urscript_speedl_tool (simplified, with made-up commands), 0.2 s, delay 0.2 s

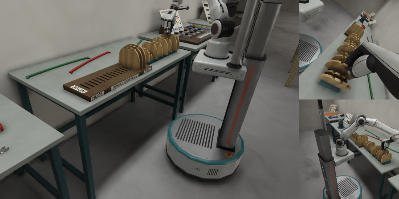R 193 411 1831, 1 100 0, -56 0 -83, 3, tips 21 55 176, 34 80 178, 9 79 178, -14 57 90, -30 56 81. Base. Camera 1381, 3 51 86, 100 -6 0

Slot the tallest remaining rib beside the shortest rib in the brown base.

speedl(in_tool([0.000, -0.003, -0.171, 0.00, 0.00, 0.00]), a=5)
rq_move(255)
set_thumb([0.000, 0.000, 0.000])
set_index([0.000, 0.000, 0.000])
set_middle([0.000, 0.000, 0.000])
set_ring([-0.004, 0.005, -0.018])
set_little([-0.003, 0.004, -0.012])
set_base([0.000, 0.000, 0.00])
